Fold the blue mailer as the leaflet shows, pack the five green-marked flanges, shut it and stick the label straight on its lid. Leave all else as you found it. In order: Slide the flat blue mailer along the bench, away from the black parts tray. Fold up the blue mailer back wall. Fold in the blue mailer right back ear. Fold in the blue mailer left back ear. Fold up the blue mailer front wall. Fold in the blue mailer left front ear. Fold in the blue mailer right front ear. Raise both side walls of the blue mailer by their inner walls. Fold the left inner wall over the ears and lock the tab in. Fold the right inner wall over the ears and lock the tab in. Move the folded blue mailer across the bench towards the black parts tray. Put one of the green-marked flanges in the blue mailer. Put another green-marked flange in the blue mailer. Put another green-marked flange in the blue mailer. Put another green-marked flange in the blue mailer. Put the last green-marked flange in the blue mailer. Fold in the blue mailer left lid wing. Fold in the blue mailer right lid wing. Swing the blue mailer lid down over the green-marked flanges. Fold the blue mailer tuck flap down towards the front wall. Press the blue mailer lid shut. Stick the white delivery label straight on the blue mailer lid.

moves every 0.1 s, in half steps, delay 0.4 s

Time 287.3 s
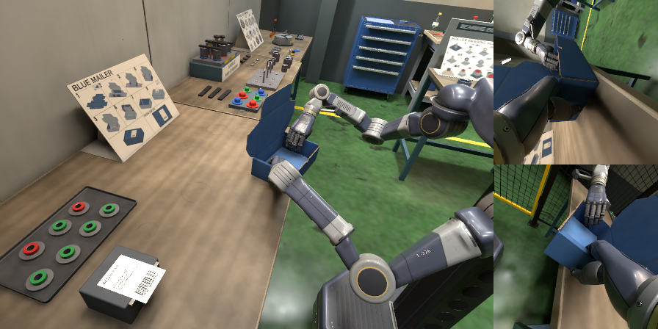C537 R565652486492599488447486416004t516549622i520567625m504568624r487568621l472585610e648637503 L531652433460580544441514421006t518455624i521435624m504433624r488433621l472432610e579637336

Lt500487495
hold
Rt504521489l500499500 Lt501487495
Ll501502499
R501498499500502503500t504519490i500489497r500496499
R500498497505502509500t504516493i500491498m500496499
R499498493512504516500t503513494m500497499r500497499
R496500487519504523500t503512495i500490497m500498499 Ll500501500
R495502483524504529500t503511495i500491497
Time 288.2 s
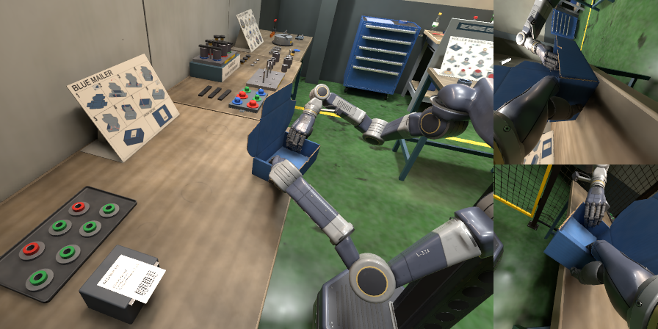C537 R566652486492599487448485416004t517549622i521568624m504568624r488568621l472584609e649637503 L531652433460580544440514421006t518455624i521434624m504432624r487433621l472431609e579637336

R494502479526504534500t503511496i499493498m500499500e536534475
R494502479524504535500i499495498r500499500 Lt501486494
R497508481520500536500i499497500m500501501 Li500503500
R498516486517496536500t503514494i500499500 Lt501485494i500502500r500501500
R498516489512494530500r500499500 Lr500501500
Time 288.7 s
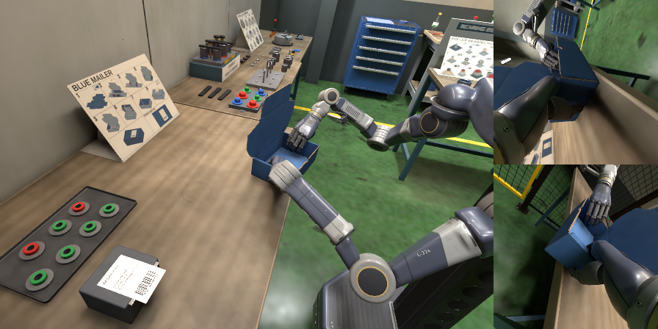C537 R564653485472596505447489416005t518546623i521566624m504567623r488567621l472584609e654642500 L531652433460580544441513421006t518455624i521435624m504433624r487434621l472432609e579637336

R498516489506494519500
R495512488504494510500t499516494i501500500 Lt502485494
R493508490 Lt503485494
R493502490 Lt504485494
R496498490 Lr500502499
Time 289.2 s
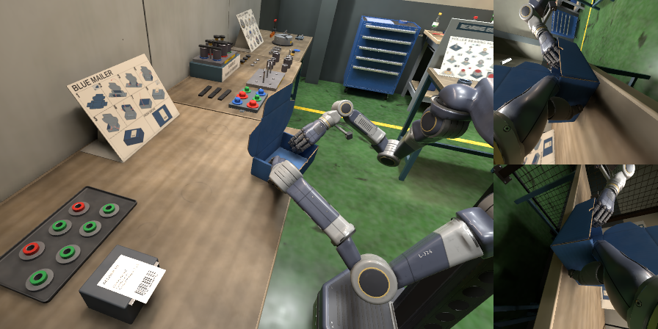C537 R563653485445582519450486414008t518543624i520564624m504568624r488566621l472584609e664653489 L531651432459580544441513421007t517456624i521436624m504433624r487434621l473432609e579637335

R496498490i499500500
R498498489
Lr500501500
Rt498517493
hold
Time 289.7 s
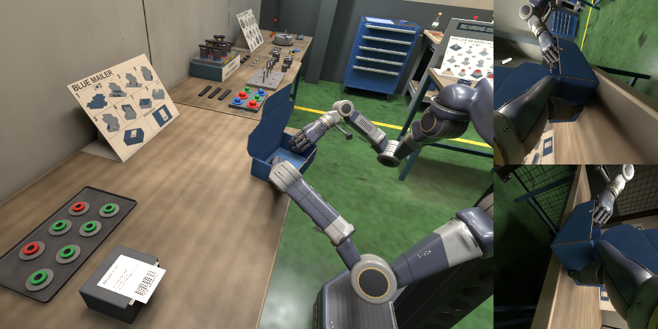C537 R563652484444581519451487414009t519542625i521564624m504568624r488566621l472584609e664653488 L531652432459580544441514421007t518456624i521435624m504433624r487434621l473432609e579637335

R498496489 L506502503
R494490484 L504496499
R485486475500492503500 L501492486501496499500r500502500
R477484464500488503500 L500488470501492499500
R467484449500484503500 L498486450500488500500
R457484436500482503500 L495484436500486500500r500501500
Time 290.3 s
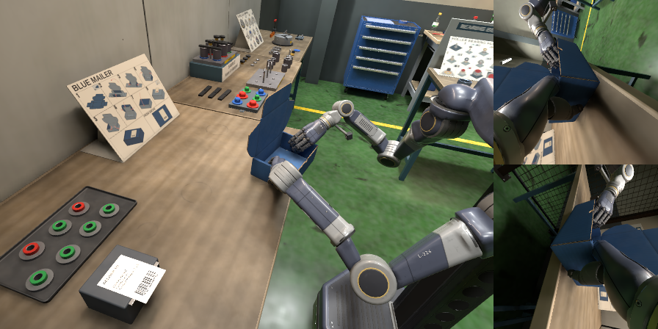C537 R563652484444581519452487413009t519542625i520564624m504568624r488566621l472584609e664653488 L531651432459580544441513421007t518456624i521435624m504433624r487434621l473432609e579637335

R449486427499480501500e447474522 L493488425501484499500
R444488421499478501500e437470520 L492490420501482499500
R442490420499476501500e432472511 L489492420501480499500
R445492420499476501500e429474506 L489492423501480499500
R452490427499480501500e435476500 L493492433500482500500
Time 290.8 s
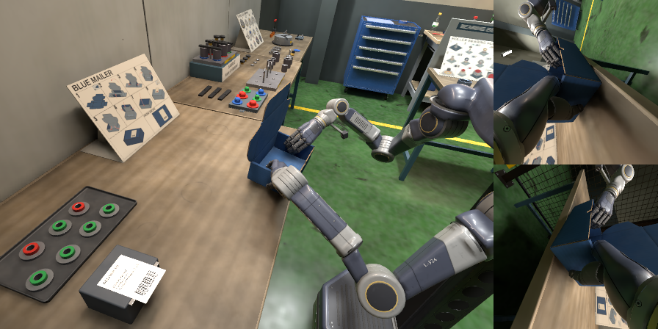C537 R555648476441580514460487409009t516543625i520565624m504568624r488566621l472584609e657650492 L528648421455580540448513415007t519456624i521435624m504433624r487435622l473432609e582639328

R460492436499484501500e445480496 L495492445500486500500
R471492451497486503500 L497494462501490499500r500500499
R483496464499490501500 L501498477501494499500
R492496477 L505498493r500501499
hold
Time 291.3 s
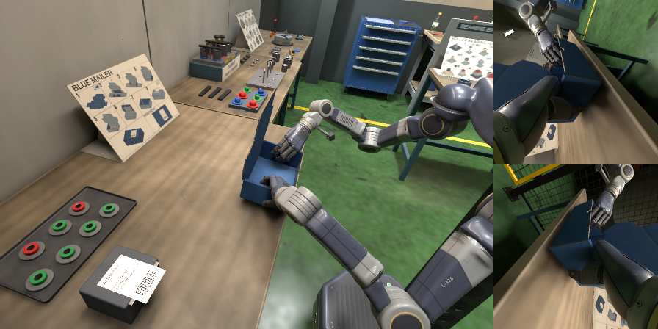C537 R540646457440580503478487403009t516543625i520565624m504568624r488566621l472584609e640642496 L524646399448580531465514407007t519456624i521435624m504433624r487435622l473432609e590643317

hold
Li499503499
L507500507500500500500 B501500500
B506499499
R502500490 B516498496
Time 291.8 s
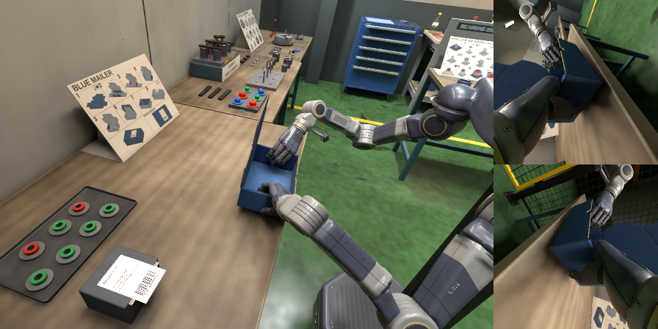C537 R535645451440580500483487402009t516543625i520565624m504568624r488566621l472584609e634640495 L522645391447580529470514406007t519456624i521435624m504433624r487434621l473432609e593644315

B528497493
B538495491
B545494490
B550493489
B551493488
B550493488
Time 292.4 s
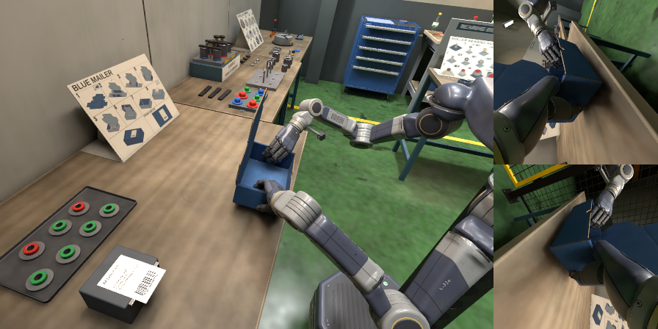C537 R530645455439579500482487402009t516543625i520565624m504568624r488566621l472584609e629640498 L517645395446579529470514406007t519456624i520436624m504433624r487434621l473432609e586644318

L508498506 B546494489
B539495491
B530496493
B520498495
B509499498
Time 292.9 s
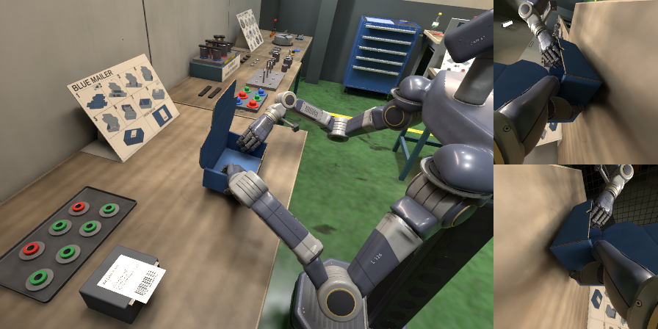C537 R507645471440580503478487403009t516543625i520565624m504568624r488566621l472584609e608640509 L491646412448580531466514407007t519456624i520436624m504433624r487434621l473432609e558644331

hold
hold
hold
hold
hold
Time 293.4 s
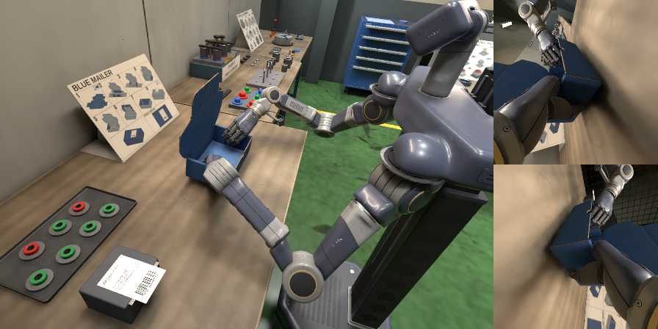C537 R495645480440580504476487404009t516543625i520565624m504568624r488566621l472584609e598640516 L478646421449580532464513408007t519456624i520436624m504433624r487434621l473432609e543644339

hold
hold
R502502485497496500500 L509502510501502499500
R501508480 L508506514501504499500
R501516483497496500500 L508514514
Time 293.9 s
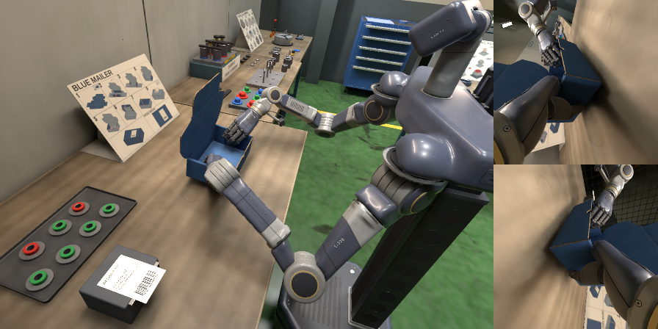C537 R496645480440580504476487404009t516543625i520565624m504568624r488566621l472584609e598640516 L478646421449580532464514408007t519456624i520436624m504433624r487434621l473432609e543644339

R502522485 L509520513t501483493i501500500
R502522485 L509524510t498481493
R502520485 L509522510
R502516485 L509518510
R501512486 L508514512
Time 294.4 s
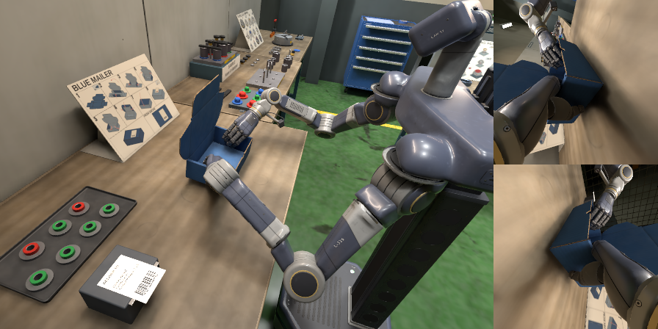C537 R496647479440580503477486404010t515541625i520565624m504568624r488566621l472584609e598641515 L478647421449580533463514408009t519459625i520437624m504433624r487435621l473432609e543645339

hold
hold
hold
hold
hold
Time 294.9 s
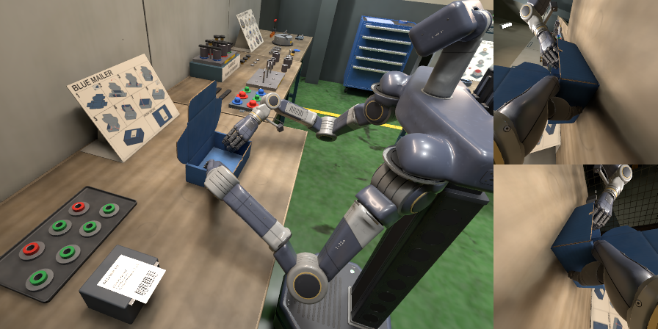C537 R496652479440580503477485404011t517540625i520564624m504568624r488566621l472584609e599643513 L479652422449579533463514408009t515459625i521436624m504433624r487435621l473432609e546647340

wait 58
Rt500515494i500501500m500501500r500501500l500499500 Lt502485494m500499500r500499500l500499500
Rt499501498i500505501m500504501r500505500l500497500 Lt501500498i500495501m500496501r500495501l500496500
Rt499487499i501509501m500506501r500509501l500496500 Lt501513499i500490501m500493501r500491501l500492500
Rt499481499i501509501m500506501r500509500l500496500 Lt501517499i500489501m500493501r500490501l500491500
Rt499481498l500497500 Lt501521499
Rt499488499r500502500 Lt500514500
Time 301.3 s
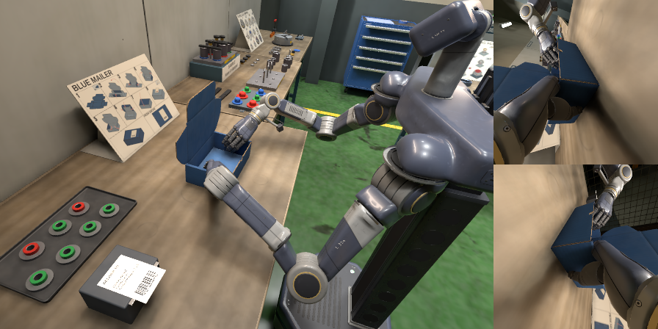C537 R496652479441580502477485404013t517539625i520565624m504568624r488566621l472583609e599643513 L479652422449580533463514408009t514459625i521436624m504432624r487435621l473432609e546647340

Rt500496500 Lt500506500
hold
hold
Rt500501500
hold
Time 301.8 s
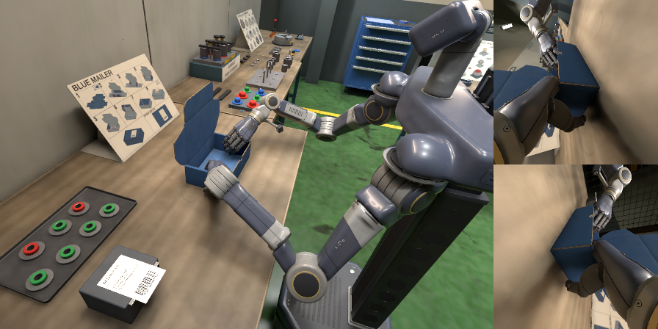C537 R496652477440580501478485404042t515518624i521575625m504575625r488576621l472578609e599643513 L479652423450580534462515409042t515482624i521425625m504425625r487424622l473422609e545647341

hold
L501502499
R501500499 L501500499
R501494499 L501494499
R501482499 L503482500
R501468499500500497500 L503468500497500497500
R501460499499500487500 L501460499492498488500
R501460499498502474500 L499460501487498477500
R500460500497502459500 L497460503479498465500
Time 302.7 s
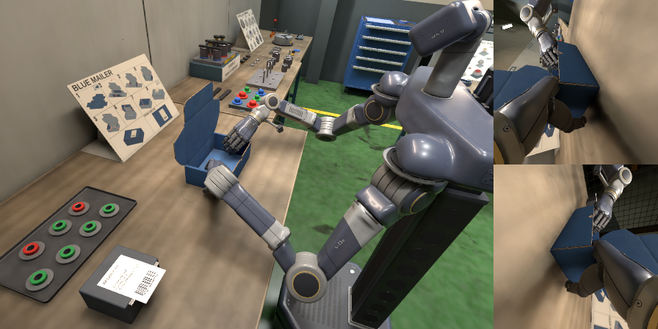C537 R496651477440580501478485404042t515518624i521575625m504575625r488576622l472578609e598642513 L479651423450580533462514409042t515482624i521425625m504425625r487424622l473422609e545646341

R497460500496502449500e427412515 L497458503473498459500
R499458499496504449500e426410506 L496458504471498456500
R501460504498504450500 L494460497475498458500
R505462512498502456500 L493462490477498464500
R508468520498502469500 L491468481483500472500
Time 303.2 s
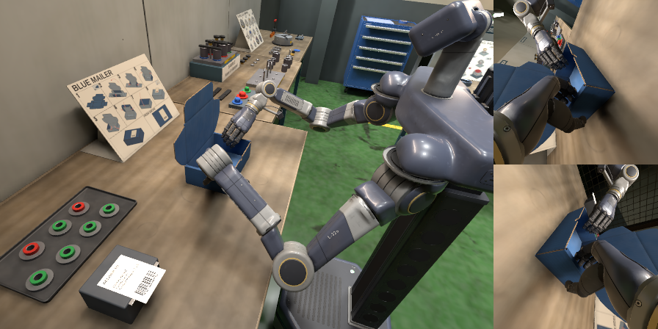C537 R496642477456590501475489404042t515518624i521575625m504575625r488576622l472578609e589632517 L479642423464590524465511407042t515482624i521425625m504425625r487424622l473422609e534636342

R509478527499502484500 L491478473491500487500
R509488524500500494500 L494488476
L498496486500500500500
R504498502500500500500 Le497492497
R501500499
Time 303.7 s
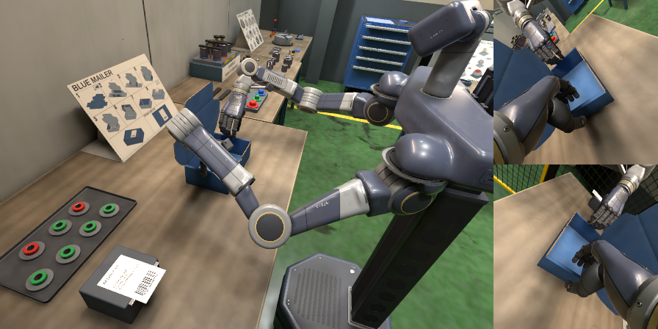C537 R498633480497600499469498405042t515518624i521575625m504575626r488576622l472578609e573612517 L478633420499600502468501405042t515482624i521425625m504425625r487424622l473422609e520615352

hold
hold
hold
hold
R503500500 L504498502
